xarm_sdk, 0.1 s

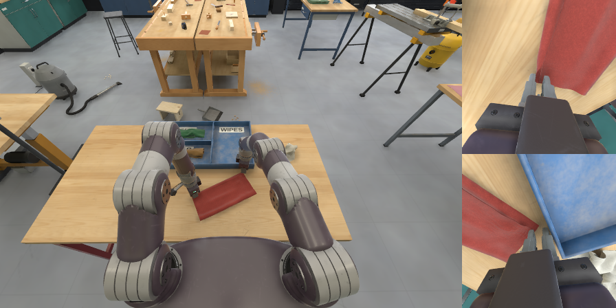R 573 -73 833, 1 0 -100, 97 -23 1, 16. L 427 188 835, 0 0 -100, -86 -51 0, 16. Base. Head 0 52. Camera 19 1 1689, 61 0 -79, 0 -100 0
right.set_servo_cartesian([573.0, -73.2, 833.4, 179.5, -0.1, 76.8])
right.set_gripper_position(141)
left.set_servo_cartesian([426.6, 187.6, 835.3, 179.9, 0.2, -59.6])
left.set_gripper_position(143)
base.move(0.0, 0.0, 0.0)
head.move(0.0, 52.1)

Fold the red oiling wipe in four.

right.set_servo_cartesian([569.2, -71.8, 834.3, 179.6, -0.1, 75.8])
right.set_gripper_position(322)
left.set_servo_cartesian([427.6, 184.9, 836.3, 179.8, 0.2, -61.6])
left.set_gripper_position(324)
base.move(0.1, 0.2, 0.0)
